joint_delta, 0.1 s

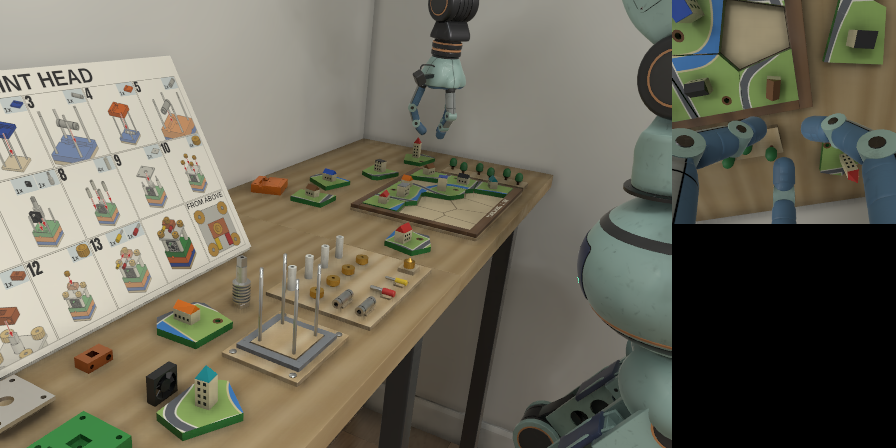R joints 25 24 108 5 39 11, 421 -202 107, 3 -2 -100, 77 -63 4, 32, tips 0 -24 146, 20 12 147, -21 12 147. Torso joints 269. Base. Camera -28 1026 380, 45 -82 -36, -86 -50 7

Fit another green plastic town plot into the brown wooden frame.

R527544416506550648501t500500500i500500500m500500500 B500500500
